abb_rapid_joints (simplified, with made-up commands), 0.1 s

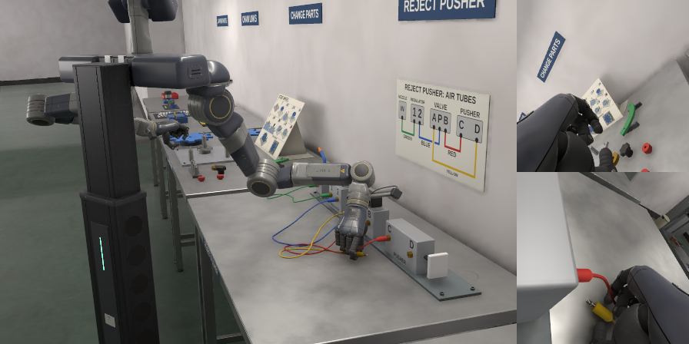R joints 17 38 56 68 -68 -96 95, 249 -569 -5, 0 0 -100, -97 -24 0, 14, tips 17 26 106, 17 67 107, 6 44 74, -10 40 66, -22 39 59. L joints 107 80 -118 121 -33 -9 90, 450 321 192, 61 0 -79, -75 31 -58, 11, tips 17 -29 106, 17 -65 107, 6 -43 74, -10 -40 66, -22 -39 60. Torso joints 651. Base. Camera -1034 -1298 631, 74 62 -25, 63 -77 -4
T_ROB_R: MoveAbsJ [17.4,37.8,56.4,68.4,-67.6,-96.1,95.2], v10, fine, tool0;
T_ROB_R: g_MoveTo 14.1;
T_ROB_R: Set_thumb [16.7,26.3,106.2];
T_ROB_R: Set_index [17.3,67.4,106.9];
T_ROB_R: Set_middle [6.2,43.5,74.5];
T_ROB_R: Set_ring [-10.0,40.1,66.3];
T_ROB_R: Set_little [-21.7,39.0,59.3];
T_ROB_L: MoveAbsJ [106.8,79.8,-118.1,121.0,-33.3,-9.0,90.4], v10, fine, tool0;
T_ROB_L: g_MoveTo 10.8;
T_ROB_L: Set_thumb [17.5,-28.5,106.4];
T_ROB_L: Set_index [17.5,-65.3,107.5];
T_ROB_L: Set_middle [6.0,-43.4,73.7];
T_ROB_L: Set_ring [-10.1,-40.0,66.4];
T_ROB_L: Set_little [-21.6,-39.4,59.9];
Set_torso [650.8];
Set_base [0.0,0.0,0.0];

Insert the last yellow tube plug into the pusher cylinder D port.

T_ROB_R: MoveAbsJ [17.5,37.7,56.5,68.0,-67.4,-95.8,95.6], v20, fine, tool0;
T_ROB_R: g_MoveTo 14.2;
T_ROB_R: Set_thumb [17.8,26.3,106.2];
T_ROB_R: Set_index [16.7,67.5,107.3];
T_ROB_R: Set_middle [6.2,43.7,74.9];
T_ROB_R: Set_ring [-9.7,40.4,66.0];
T_ROB_R: Set_little [-21.4,38.9,59.6];
T_ROB_L: MoveAbsJ [106.6,79.9,-118.1,121.0,-33.2,-9.1,90.4], v10, fine, tool0;
T_ROB_L: Set_thumb [17.4,-28.7,106.3];
T_ROB_L: Set_index [17.3,-64.8,107.4];
T_ROB_L: Set_middle [6.1,-42.8,73.8];
T_ROB_L: Set_ring [-10.1,-39.9,66.4];
T_ROB_L: Set_little [-21.4,-39.4,59.9];
